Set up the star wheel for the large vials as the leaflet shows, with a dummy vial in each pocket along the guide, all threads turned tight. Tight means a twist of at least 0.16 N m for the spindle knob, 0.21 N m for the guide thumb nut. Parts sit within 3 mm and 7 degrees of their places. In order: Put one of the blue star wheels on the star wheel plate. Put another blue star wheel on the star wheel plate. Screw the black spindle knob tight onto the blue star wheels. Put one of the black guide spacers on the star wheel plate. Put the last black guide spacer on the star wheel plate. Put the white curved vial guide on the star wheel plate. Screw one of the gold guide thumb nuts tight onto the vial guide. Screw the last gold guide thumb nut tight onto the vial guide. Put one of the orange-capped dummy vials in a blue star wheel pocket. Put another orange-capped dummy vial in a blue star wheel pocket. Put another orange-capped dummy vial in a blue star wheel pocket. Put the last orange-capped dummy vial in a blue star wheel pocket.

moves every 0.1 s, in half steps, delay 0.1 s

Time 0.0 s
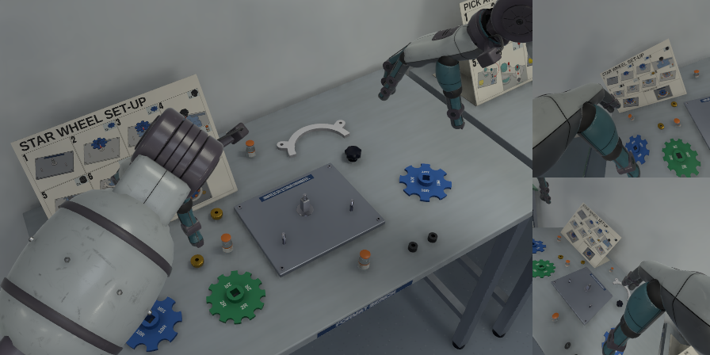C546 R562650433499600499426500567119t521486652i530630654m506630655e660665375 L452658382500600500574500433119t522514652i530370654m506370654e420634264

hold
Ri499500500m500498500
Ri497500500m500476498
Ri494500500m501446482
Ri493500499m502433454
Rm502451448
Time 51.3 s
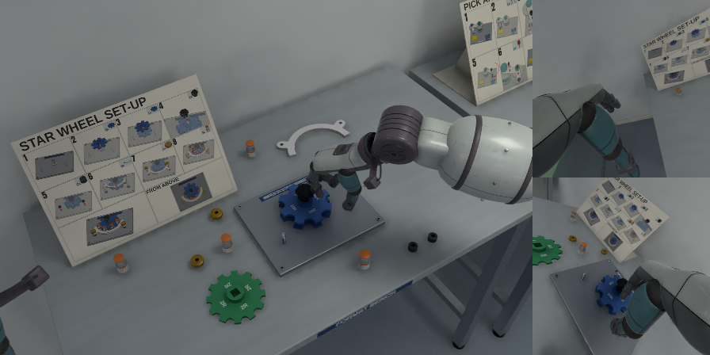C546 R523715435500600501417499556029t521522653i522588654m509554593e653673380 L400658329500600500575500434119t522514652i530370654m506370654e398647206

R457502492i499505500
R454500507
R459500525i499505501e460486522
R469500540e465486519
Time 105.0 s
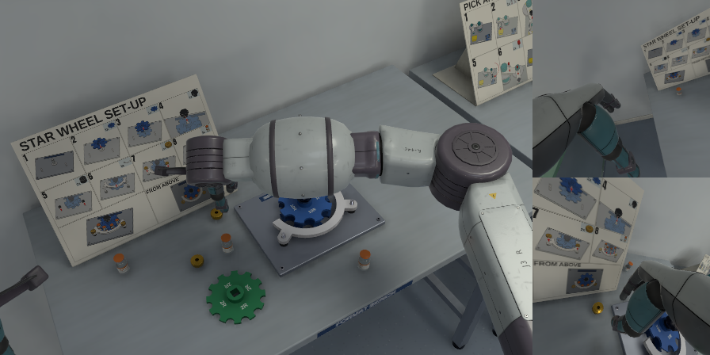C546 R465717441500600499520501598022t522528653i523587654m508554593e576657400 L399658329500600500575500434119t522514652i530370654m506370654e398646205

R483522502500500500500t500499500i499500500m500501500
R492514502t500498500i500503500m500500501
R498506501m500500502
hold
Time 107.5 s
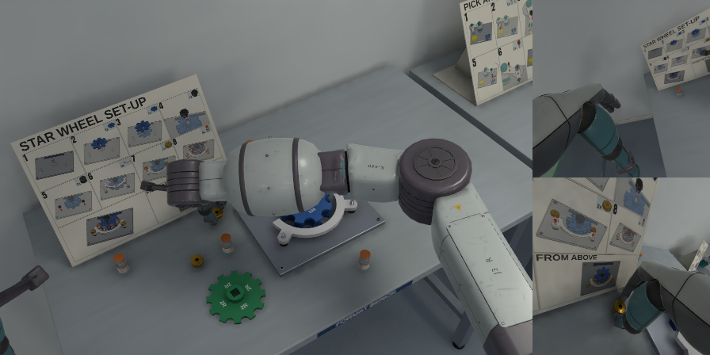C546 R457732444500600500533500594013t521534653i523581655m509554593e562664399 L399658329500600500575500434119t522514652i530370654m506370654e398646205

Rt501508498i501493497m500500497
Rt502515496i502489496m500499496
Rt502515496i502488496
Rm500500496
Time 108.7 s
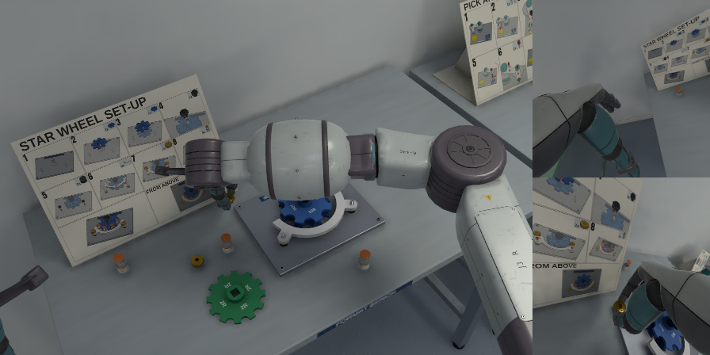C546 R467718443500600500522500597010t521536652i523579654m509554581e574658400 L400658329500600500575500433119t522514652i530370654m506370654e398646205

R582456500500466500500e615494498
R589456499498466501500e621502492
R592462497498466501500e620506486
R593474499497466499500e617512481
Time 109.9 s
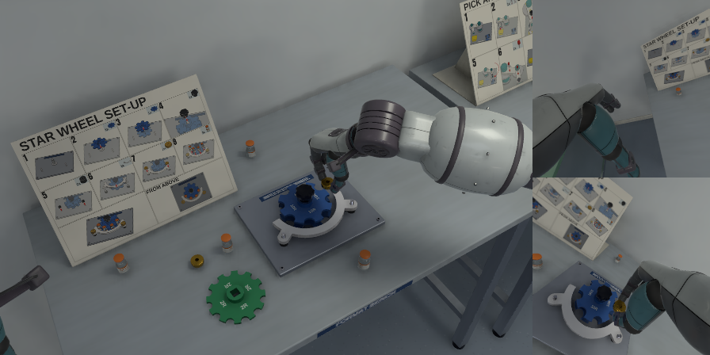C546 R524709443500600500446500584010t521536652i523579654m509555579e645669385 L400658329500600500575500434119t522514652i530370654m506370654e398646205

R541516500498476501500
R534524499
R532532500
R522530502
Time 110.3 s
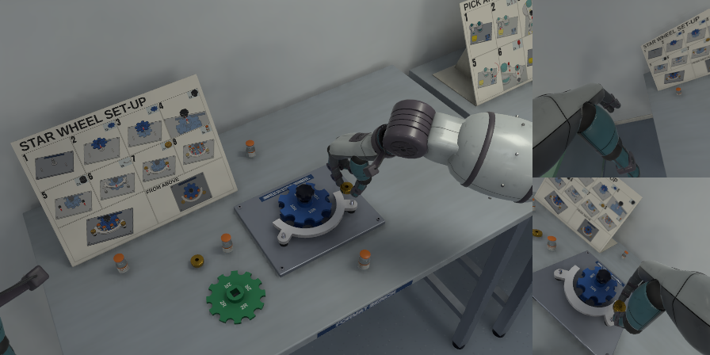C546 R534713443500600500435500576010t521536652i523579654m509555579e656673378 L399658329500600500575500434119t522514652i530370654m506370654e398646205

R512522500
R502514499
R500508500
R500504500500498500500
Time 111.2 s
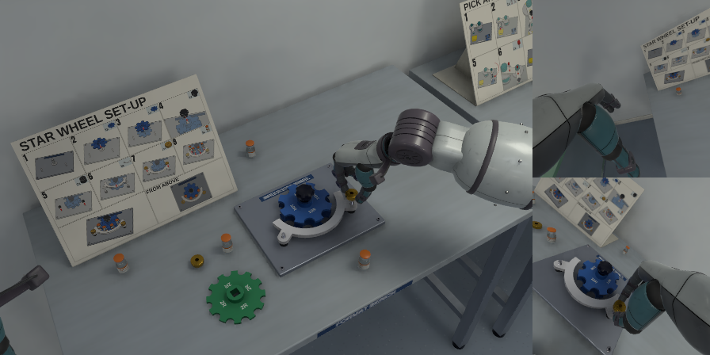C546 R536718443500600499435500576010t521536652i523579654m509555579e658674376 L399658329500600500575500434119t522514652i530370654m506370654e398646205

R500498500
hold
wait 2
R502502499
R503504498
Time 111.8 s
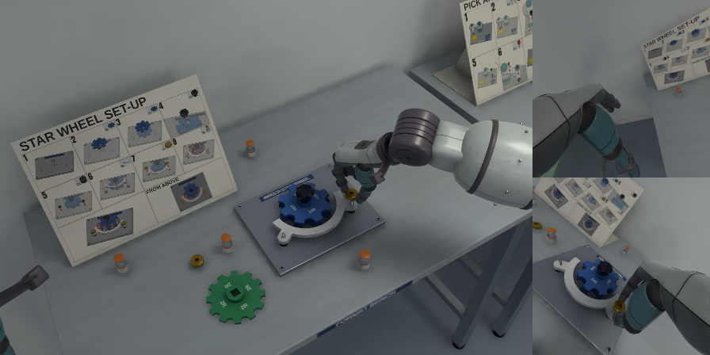C546 R536718443500600499435500576011t522536652i523579654m509556579e658674376 L399658329500600500575500434119t522514652i530370654m506370654e398646205

R503508498502500499500
R502508499
R500508500
R500508500
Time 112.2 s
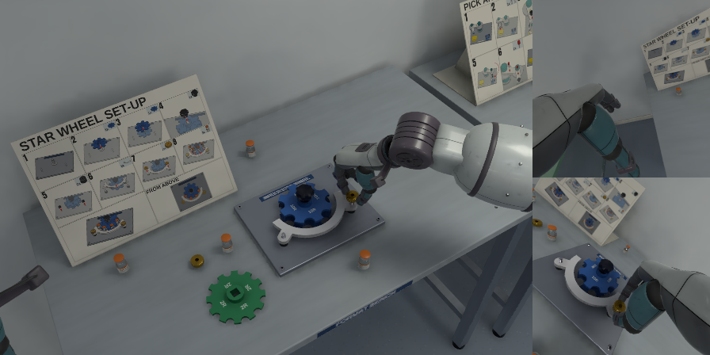C546 R536719442501600500434500576011t522536652i523579654m509556579e659674376 L400658329500600500575500434119t522514652i530370654m506370654e398646205

R500510500
R500508500
R500506500
hold
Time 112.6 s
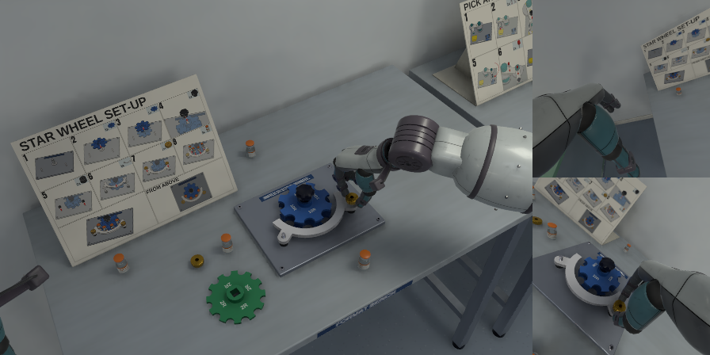C546 R536721442501600500434500576011t522536652i523579654m509556579e659675376 L399658329500600500575500434119t522514652i530370654m506370654e398646205

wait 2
Rt501507499i501494499
R501500497t501500500i500499500
R502498495t500499500i500501500
R503500494
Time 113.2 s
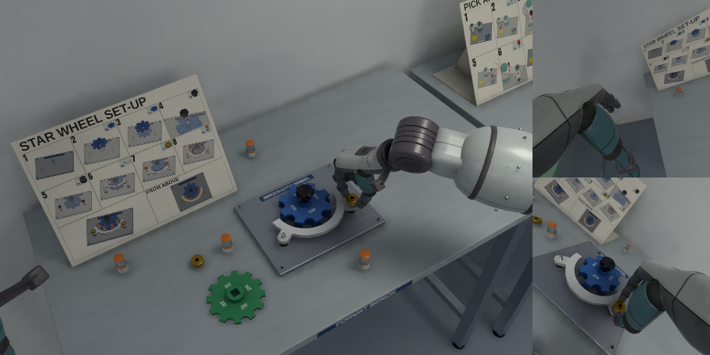C546 R536722442500600500435500576012t522536653i523580655m509556579e659675375 L399658329500600500575500434119t522514652i530370654m506370654e398646205

R503500494498500501500t500499500i500500499
R507498492t500498500
R525500495t500495500i500502499m500500501
R542500497t500494500i500502499m500499506
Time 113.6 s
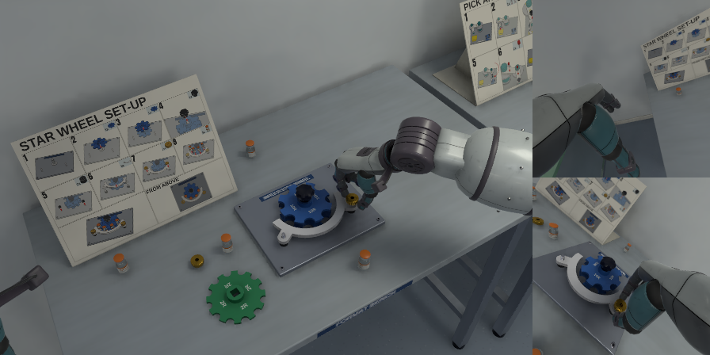C546 R537721441500600500435500576016t522535653i522586655m509556579e660675375 L399658329500600500575500434119t522514652i530370654m506370654e398646205

R546500484i500500499m500500507e535518469
R539500467t500497500m500500507e535520469 Le498504501
R516500455i501493500m500500507
R489498451500500500500i501492500m500499506
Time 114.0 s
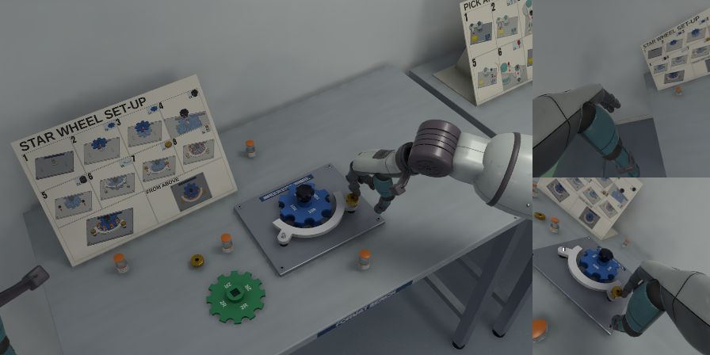C546 R546722438500600500435500576025t522529653i521594655m509556585e667678369 L400658329500600500575500434119t522514652i530370654m506370654e398647206

R465502462i501494500m500500503
R450502484i500499500m500500502
R454502512i500501500m500500502
R466502533i500503500
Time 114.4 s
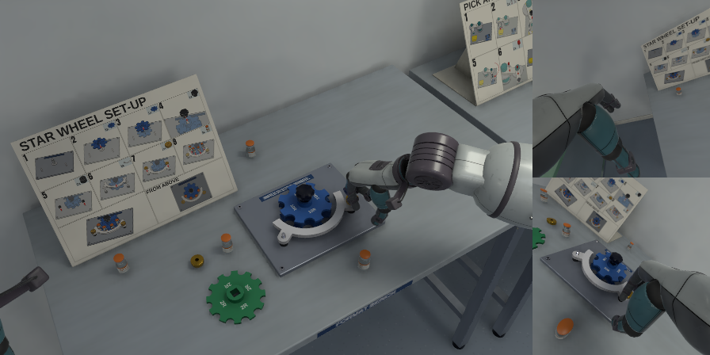C546 R540721431500600500435500576021t521528653i523585654m509555591e666677370 L399658329500600500575500434119t522514652i530370654m506370654e398647205

R488500543
R511500544i499504501
R532500533
R547500515i498501500
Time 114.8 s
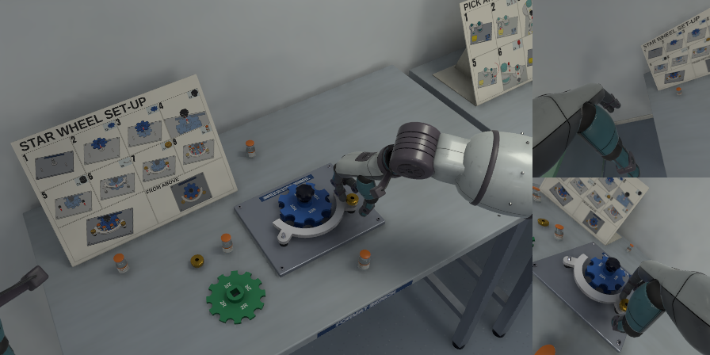C546 R537722439500600499435501576023t522528653i523589655m509555593e660675375 L399658329500600500575500434119t522514652i530370654m506370654e398647206

R549500489i499498499
R539502467
R516500455i500494499
R491500450i500492499e509510491
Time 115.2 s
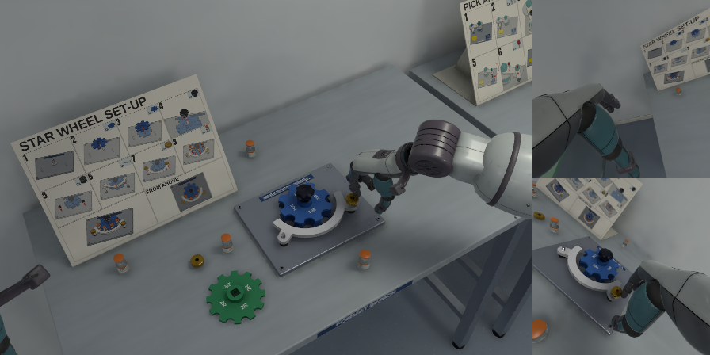C546 R546722438500600500435500576026t521528653i521594655m509555593e667677369 L400658329500600500575500433119t522514652i530370654m506370654e398647206

R464500460i500493500
R452500483
R454500512i499500500
R466502533i499502500
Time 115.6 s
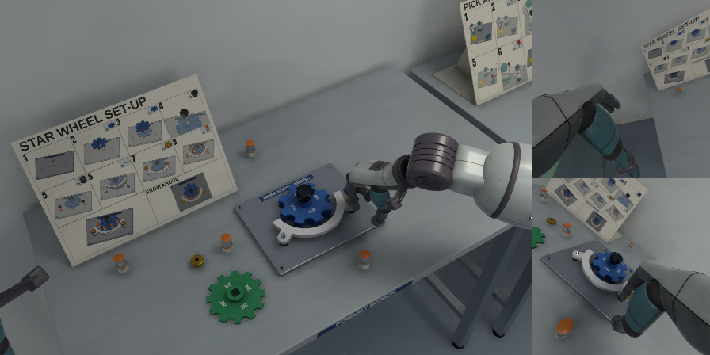C546 R540721431500600500435500576021t521528653i523585655m509555593e666678370 L399658329500600500575500434119t522514652i530370654m506370654e398647206

R488500543i499504500
R509500545i499506501
R535502533i499506501
R549502514i499502500
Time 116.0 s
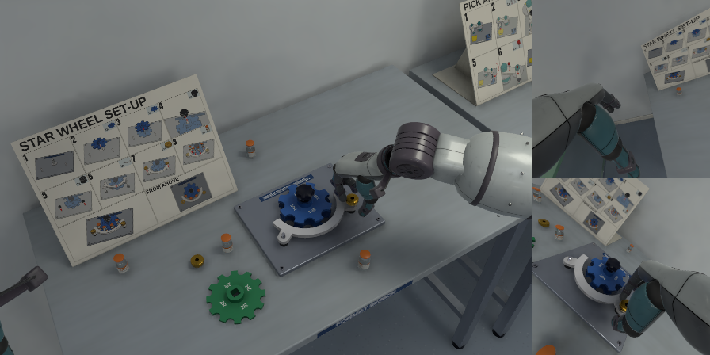C546 R536721439500600500435500576023t522528653i522588655m509555593e660676375 L399658329500600500575500434119t522514652i530370654m506370654e398647206

R549500489
R536500466i500496499
R513500454i500495499
R489500451i501493499
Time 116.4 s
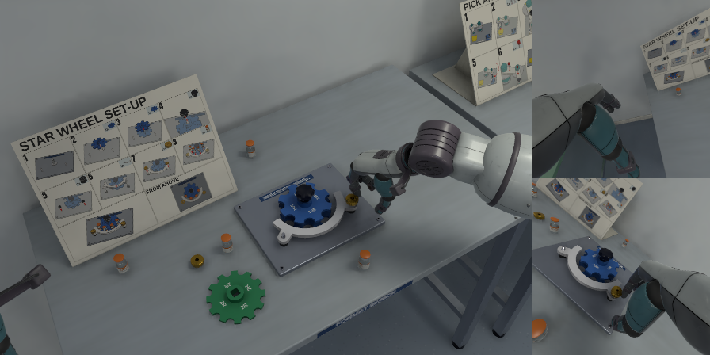C546 R546722438500600500435500576026t522528653i521594655m509555593e667678369 L400658329500600500575500433119t522514652i530370654m506370654e398647206

R465500462i501494500
R452502483i500499500
R453504510
R464502534i499502500
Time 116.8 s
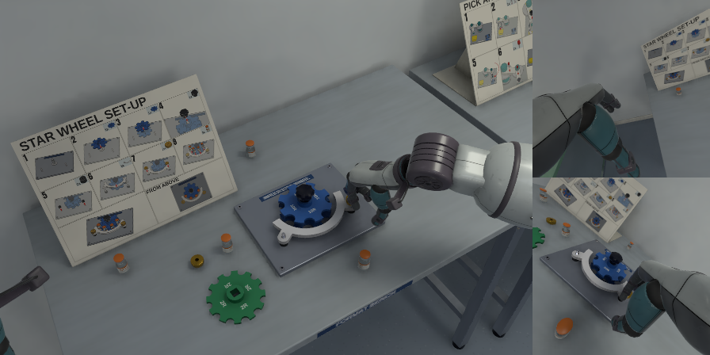C546 R540722431500600500435500576022t521528653i523585654m509555593e666677370 L399658329500600500575500434119t522514652i530370654m506370654e398647206

R488500543i500502500
R511498544i499504501
R534500532i499504501
R547502515
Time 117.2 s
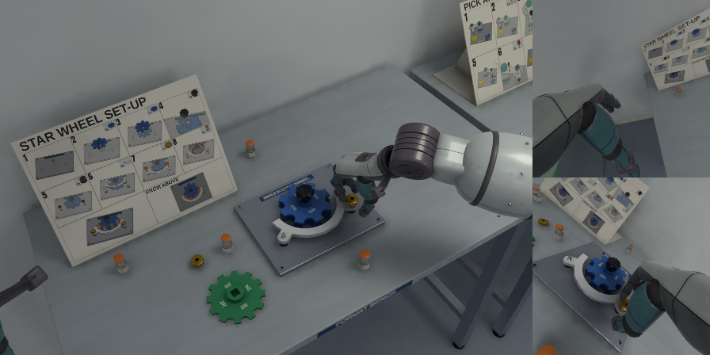C546 R536722439500600499435501576023t522528653i523589655m509555593e660676375 L399658329500600500575500434119t522514652i530370654m506370654e398647206

R549502489
R539500467i500496499e536518466 Le498500501
R515500453i500495499
R492500448i500494499
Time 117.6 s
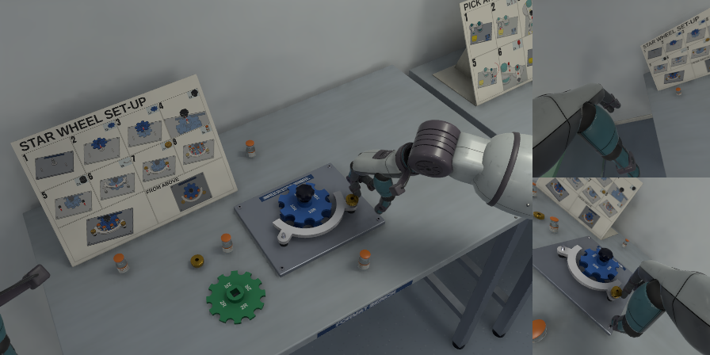C546 R546722439500600500435500576025t522528653i521593655m509555593e667677369 L400658329500600500575500433119t522514652i530370654m506370654e398647206

R466502459i500495500
R451502481
R454504512
R466502533i499502500
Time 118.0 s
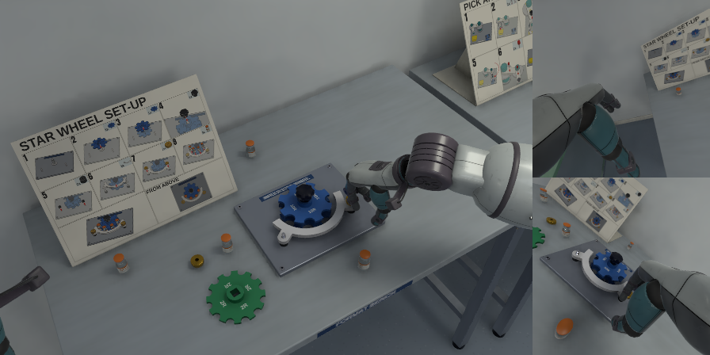C546 R540722431500600500435500576022t522528653i523585655m509555593e666677370 L399658329500600500575500434119t522514652i530370654m506370654e398647206

R489500543i499504500
R508500544i499506500
R512500530
Ri499501500
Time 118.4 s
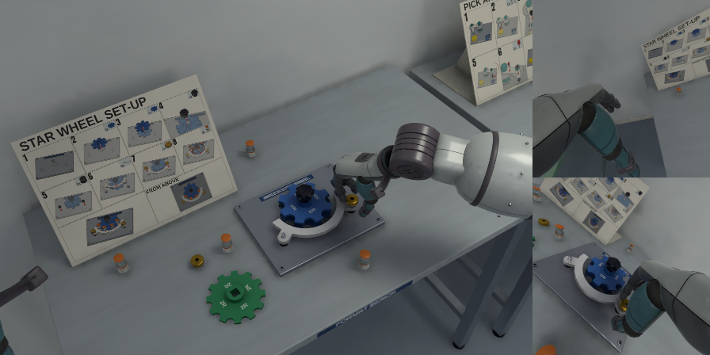C546 R536722439500600500435501576023t522528653i522589655m509555593e660675375 L399658329500600500575500434119t522514652i530370654m506370654e398647206

R504500503
Ri500499500
hold
hold
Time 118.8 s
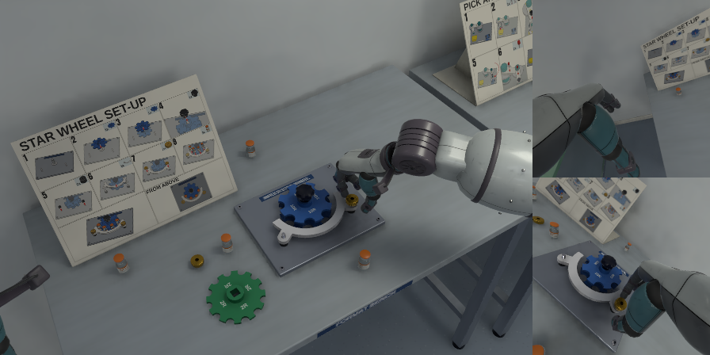C546 R538722441500600500435500576024t522528653i522590655m509555593e661675374 L400658329500600500575500433119t522514652i530370654m506370654e398647206

Ri500498500
hold
R502500499
R520500503
R540500503i500498500
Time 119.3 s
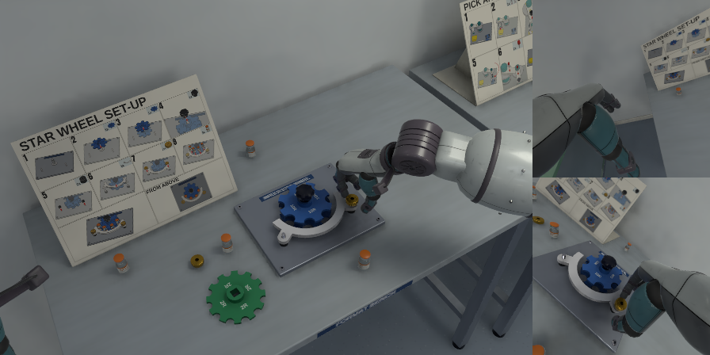C546 R538722441500600500435500576024t522528653i522590655m509555593e661675374 L399658329500600500575500434119t522514652i530370654m506370654e398647206

R545500486
R539500467i501494499
R516500455i501492499
R491500450i501491499
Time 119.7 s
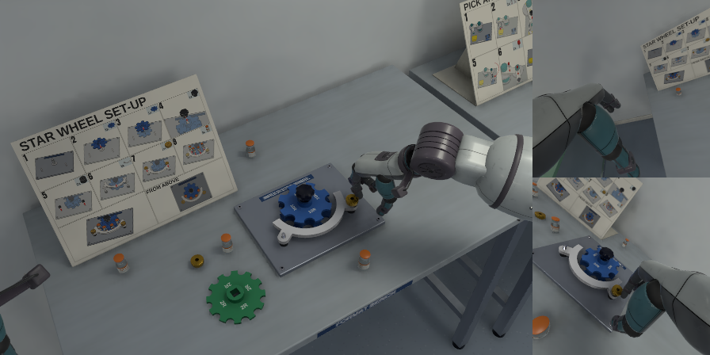C546 R547722437500600500436500576025t522528653i522592655m509555593e667677369 L400658329500600500575500433119t522514652i530370654m506370654e398647206

R465500462i501495499
R453502485i500499500
R455502514i500503500
R466502533
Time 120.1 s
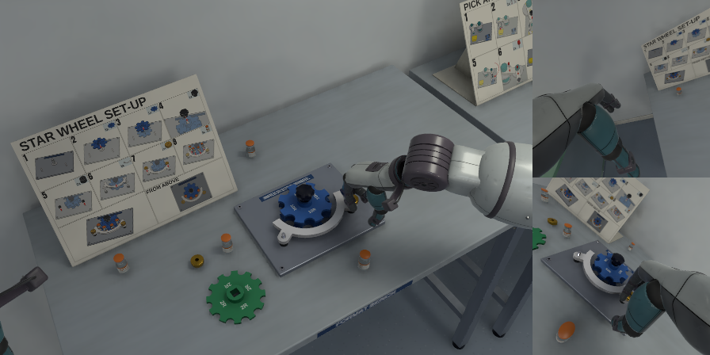C546 R539722431500600500435500576021t522528653i523585654m509555593e666677370 L399658329500600500575500434119t522514652i530370654m506370654e398647206

R488500543i499504501
R511500544i499503501
R534500532i499503501
R547500515i499501500
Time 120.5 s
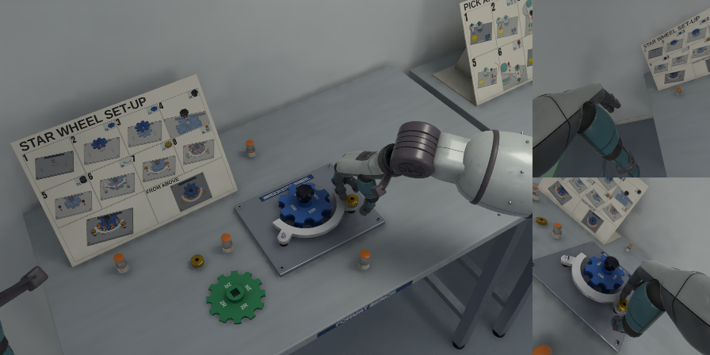C546 R537722440500600499435501576024t522528653i522590655m509555593e660675375 L399658329500600500575500434119t522514652i530370654m506370654e398647206

R549500489i499498499e535518469 Le498500501
R539500467i500495499 Le501496497
R515500453i500494499
R493500449i501492499
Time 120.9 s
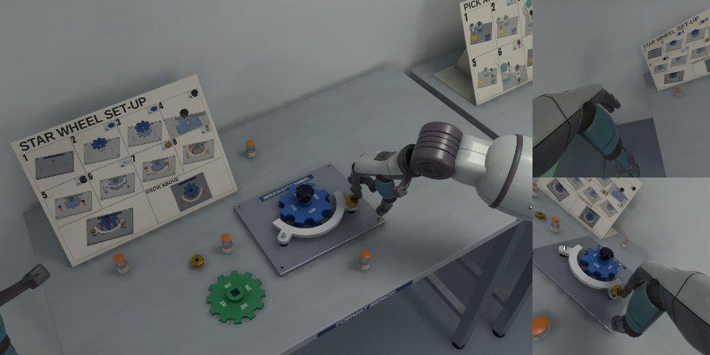C546 R546722437500600500436500576026t522528653i521593655m509555593e667678369 L400658329500600500575500433119t522514652i530370654m506370654e398647206

R467500461i500494499
R452502483
R454502512i500501500
R466500533
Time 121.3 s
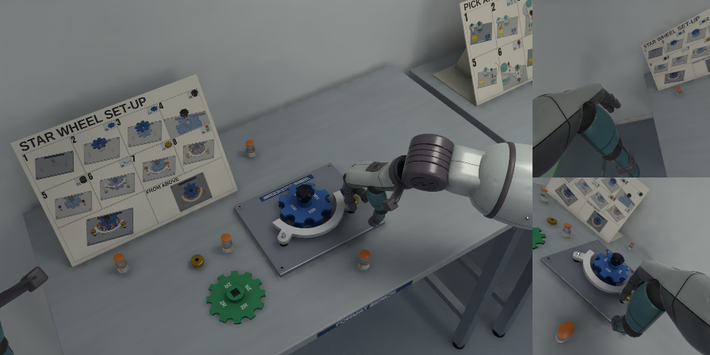C546 R539722431500600500435500576022t522528653i523585654m509555593e666677370 L399658329500600500575500434119t522514652i530370654m506370654e398647205

R489500543i499504501
R508500544i499505501
R512500530i499504501
Ri499502500
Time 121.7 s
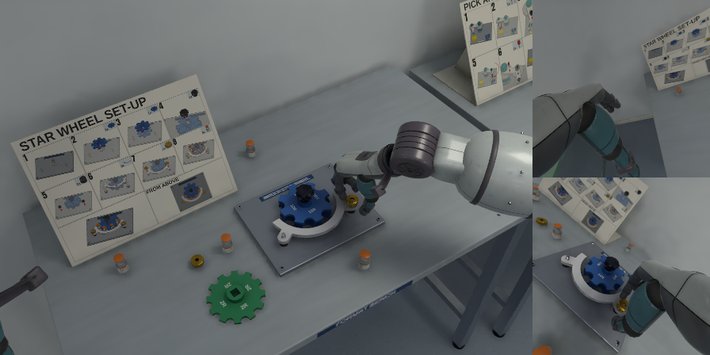C546 R537722440500600500435500576024t522528653i522589655m509555593e660675375 L399658329500600500575500434119t522514652i530370654m506370654e398647205

Ri499500500
Ri500499500
Ri500498500
hold
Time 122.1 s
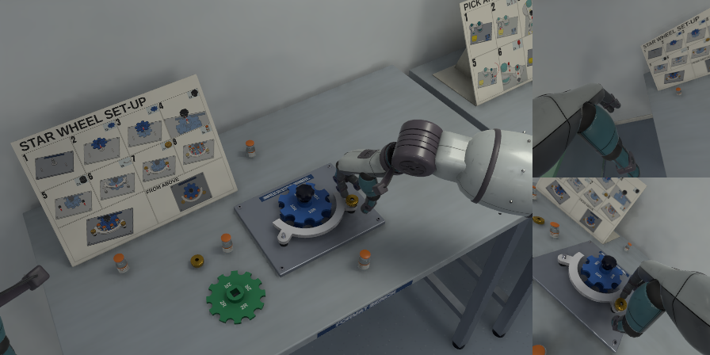C546 R537722440500600500435500576024t522528653i522590655m509555593e661675374 L400658329500600500575500434119t522514652i530370654m506370654e398647206

hold
R515500503i500498499
R531500506
R537500498i501497499
R536500487i501495500
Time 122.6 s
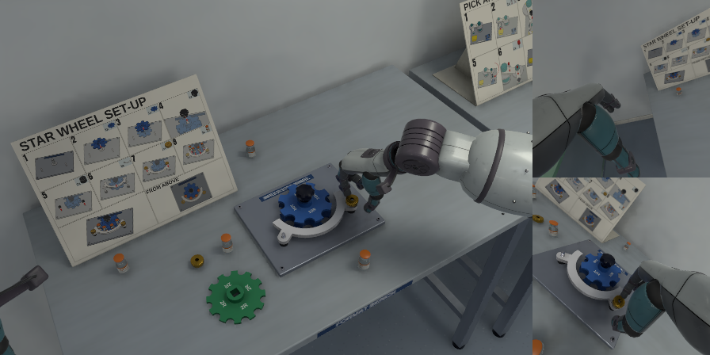C546 R540722441500600500435500576025t522528653i522591655m509555593e662676373 L399658329500600500575500434119t522514652i530370654m506370654e398647206

R527500474i501493500
R516500464i501492499
R498500460i501492499
R484500463i501494499
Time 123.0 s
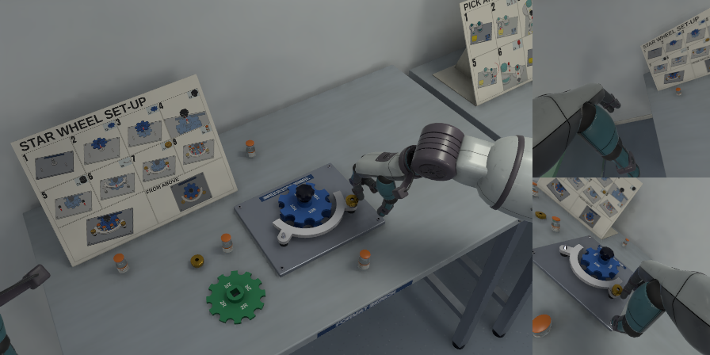C546 R547722437500600500436500577024t522528653i522589655m509555593e668678368 L400658329500600500575500433119t522514652i530370654m506370654e398647206

R472502474
R467502486i500502500
R466500501i499504501
R467498514
